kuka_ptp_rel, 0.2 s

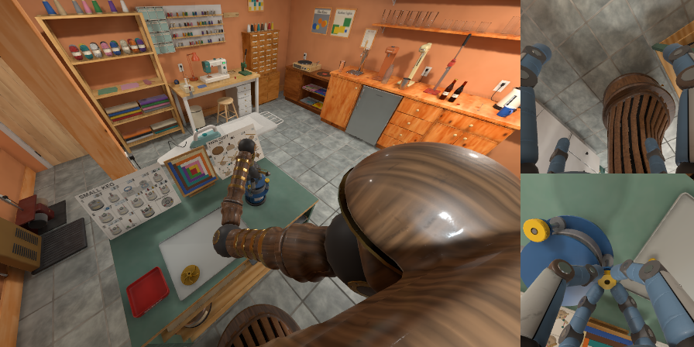R joints -32 42 70 96 -42 -108 -123, 661 -383 1012, -1 -1 -100, 24 97 -1, 21, tips 0 -20 178, 20 0 177, 0 21 177, -21 0 177. L joints 2 -48 51 122 35 -87 150, 50 563 866, 0 0 -100, 97 23 0, 195, tips 0 110 179, 110 0 179, 0 -110 179, -110 0 179. Torso joints 545. Base. Head -36 46. Camera 98 -46 1791, 56 -41 -72, -59 -81 0

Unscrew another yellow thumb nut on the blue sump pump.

R: PTP_REL {A1 1.42, A2 -2.24, A3 -3.20, A4 -0.12, A5 3.05, A6 -1.42, A7 -14.65}
R: GRIP(21.2)
R: SET_thumb({thumb_x 0.0, thumb_y -6.0, thumb_z 3.0})
R: SET_index({index_x 9.1, index_y 1.1, index_z 4.1})
R: SET_middle({middle_x -0.9, middle_y 8.1, middle_z 3.1})
R: SET_ring({ring_x -9.0, ring_y -1.0, ring_z 4.0})
L: PTP_REL {A1 -0.02, A2 0.05, A3 -0.06, A4 -0.15, A5 -0.06, A6 0.10, A7 -0.02}
SET_torso({t1 1.1})
